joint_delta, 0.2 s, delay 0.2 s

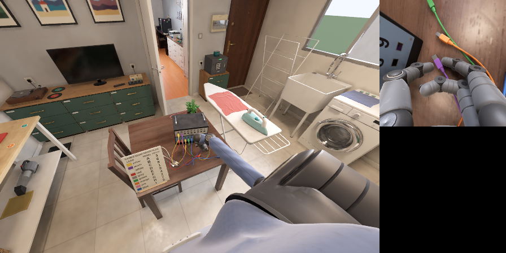R joints 4 31 -5 91 -35 -82 -129, 689 -563 762, 18 -42 -89, -96 12 -25, 0, tips 0 -32 170, 15 6 173, -15 -25 119. Torso joints 916. Base. Camera 124 -53 1737, 61 -39 -69, -54 -84 0

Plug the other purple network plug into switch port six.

R492503508506502519503500t500501499i500497502m500500500
